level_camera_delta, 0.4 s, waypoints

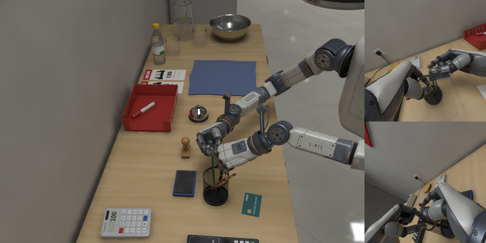R 52 734 759, 9 -4 -100, -99 8 -9, 0, tips 15 38 124, 17 55 126, 6 45 62, -10 42 56, -22 42 51. L 84 757 723, -20 95 24, 98 17 13, 0, tips 15 -36 124, 16 -56 126, 7 -45 64, -10 -42 57, -22 -41 52. Camera 888, -3 63 78, 100 5 0

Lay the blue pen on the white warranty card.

R500501503498500499500t502512496i502489496m500499501r500500500l500500500 L501501502499500502500t501491498i501508497m500500500r500501501l500500500
